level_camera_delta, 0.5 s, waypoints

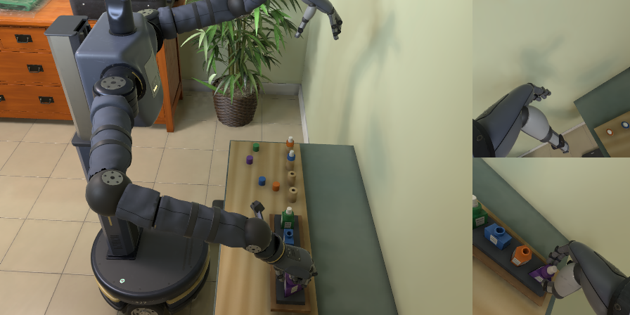R 153 881 550, 0 100 0, 100 0 8, 33, tips 15 23 124, 24 71 125, 6 70 125, -10 40 66, -22 39 59. L 257 534 1175, 0 100 0, -100 0 3, 96, tips 15 12 123, 21 -106 124, 4 -106 125, -13 -107 122, -28 -104 102. Base. Camera 985, 1 66 75, 100 -2 0

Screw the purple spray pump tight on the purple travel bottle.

R501500500500464500487t500506500i500493500m500494500r500500500l500500500 L500500500 B500500500
